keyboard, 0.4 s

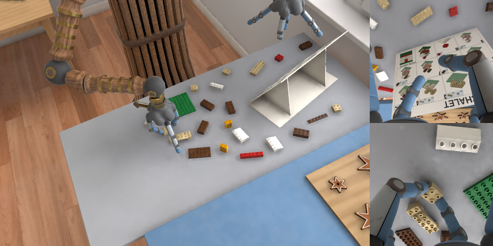R -201 1173 828, 0 100 0, 89 0 45, 26, tips 0 -22 179, 142 0 161, 0 24 178, -142 0 161. L 330 903 1111, 0 100 0, 40 0 91, 44, tips 0 32 178, 143 0 160, 0 -32 179, -146 0 158. Base. Camera 1197, -8 81 59, 100 9 0

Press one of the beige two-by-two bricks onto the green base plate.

R> d2 r14 w8 x15 thumb 0 2 -1 index -9 0 6 middle 0 -3 -2 ring 9 0 6
